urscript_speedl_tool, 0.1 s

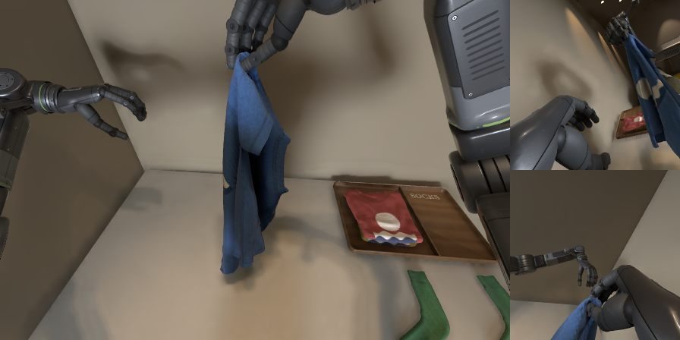R -15 87 312, -49 87 -3, -78 -41 47, 0, tips 17 45 122, 22 59 126, 4 57 124, -12 52 122, -27 54 109. L -289 257 448, 66 75 -2, -73 63 -25, 49, tips 15 -14 124, 21 -79 125, 4 -79 125, -12 -80 122, -27 -82 109. Base. Head 6 41. Camera 1490, 0 66 75, 100 0 0

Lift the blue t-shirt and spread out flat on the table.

speedl(in_tool([-0.004, -0.010, -0.010, -0.05, -0.09, 0.19]), a=5) # right
rq_move(255) # right
set_thumb([0.000, 0.000, 0.000]) # right
set_index([0.000, 0.000, 0.000]) # right
set_middle([0.000, 0.000, 0.000]) # right
set_ring([0.000, 0.000, 0.000]) # right
set_little([0.000, 0.000, 0.000]) # right
speedl(in_tool([0.009, 0.028, 0.052, -0.07, 0.07, -0.30]), a=5) # left
rq_move(123) # left
set_thumb([0.000, 0.000, 0.000]) # left
set_index([0.000, 0.000, 0.000]) # left
set_middle([0.000, 0.000, 0.000]) # left
set_ring([0.000, 0.000, 0.000]) # left
set_little([0.000, 0.000, 0.000]) # left
set_base([0.000, 0.000, 0.00])
set_head([0.00, 0.00])
